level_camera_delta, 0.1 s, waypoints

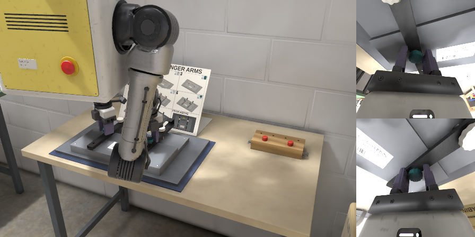R -117 640 1099, 0 100 0, 83 1 55, 36. L -299 640 1184, 0 100 0, 64 0 -77, 36. Base. Camera 1531, -1 45 89, 100 1 0

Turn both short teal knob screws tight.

R501500500500488500500 L501499500500491500500 B500500500
